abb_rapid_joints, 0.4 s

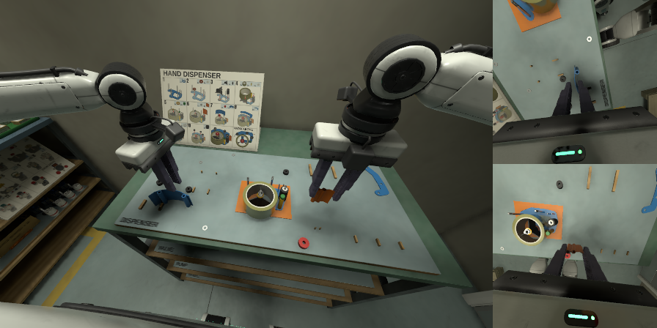R joints 98 39 -82 113 101 -99 79, 394 -141 147, -1 0 -100, -7 -100 0, 41. L joints 109 57 -104 117 100 -87 -41, 403 248 104, 0 0 -100, -99 16 0, 17. Torso joints 345. Base. Head 8 45. Camera 150 10 466, 70 9 -71, 13 -99 0
T_ROB_R: MoveAbsJ [97.6,39.1,-82.4,113.0,100.7,-99.2,79.2], vmax, fine, tool0;
T_ROB_R: g_MoveTo 40.7;
T_ROB_L: MoveAbsJ [108.6,57.1,-103.8,116.5,99.5,-87.3,-41.3], vmax, fine, tool0;
T_ROB_L: g_MoveTo 17.0;
Set_torso [345.2];
Set_base [0.0,0.0,0.0];
Set_head [7.5,45.4];

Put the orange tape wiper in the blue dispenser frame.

T_ROB_R: MoveAbsJ [99.7,24.5,-84.2,92.9,99.4,-99.4,74.0], vmax, fine, tool0;
T_ROB_R: g_MoveTo 35.0;
T_ROB_L: MoveAbsJ [108.7,57.1,-103.8,116.5,99.7,-87.4,-41.3], vmax, fine, tool0;
Set_torso [344.3];
